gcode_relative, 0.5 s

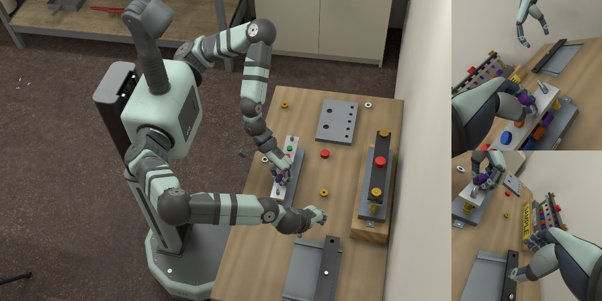R 557 -245 156, -1 0 -100, 50 87 0, 58, tips 13 4 105, 17 74 105, 3 75 106, -10 75 102. L 435 -77 112, 2 -28 -96, -96 27 -9, 5, tips 12 -30 104, 19 -47 105, 5 -49 105, -8 -36 47. Base. Camera 685 -955 1461, -27 56 -78, 95 28 -13

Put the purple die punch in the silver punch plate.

T1 G91 G1 X0.0 Y0.0 Z0.0 A0.0 B0.0 C0.0 S58.7
T2 G91 G1 X0.0 Y0.0 Z0.0 A0.0 B0.0 C0.0 S6.9
T2 M100 (thumb) 0.7 8.9 2.3
T2 M100 (index) 0.6 -3.6 0.9
T2 M100 (middle) 0.2 -6.0 2.0
